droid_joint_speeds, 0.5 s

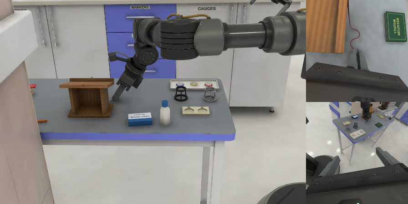R joints 74 46 -43 125 -67 18 -114, 451 -103 233, 5 85 -53, 92 17 36, 110. L joints 95 62 -105 91 -65 -28 -28, 601 560 16, 44 33 -84, 59 -80 0, 6. Torso joints 609. Camera -315 1193 580, 66 -58 -47, -67 -74 -2

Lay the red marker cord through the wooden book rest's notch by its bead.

[0.00, 0.00, 0.00, 0.00, 0.00, 0.00, 0.00, 0.00, 0.14, -0.07, 0.07, 0.00, -0.23, 0.06, 0.09, 1.00, 0.000]
